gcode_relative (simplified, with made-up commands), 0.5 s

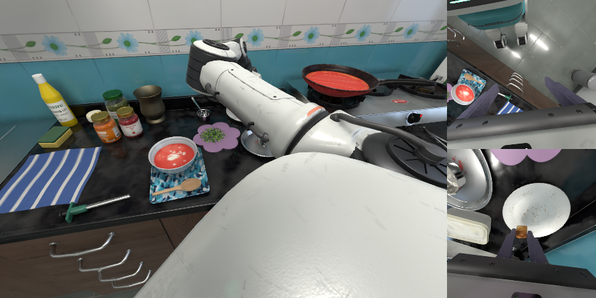R 415 -741 69, -16 -47 -87, 94 -34 0, 31. L 372 89 321, 0 0 -100, 0 100 0, 128. Camera 118 -68 456, 42 -60 -68, -82 -57 0

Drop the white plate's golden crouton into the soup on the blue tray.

T1 G91 G1 X11.9 Y83.4 Z41.3 A0.1 B0.3 C-16.7 S29.1
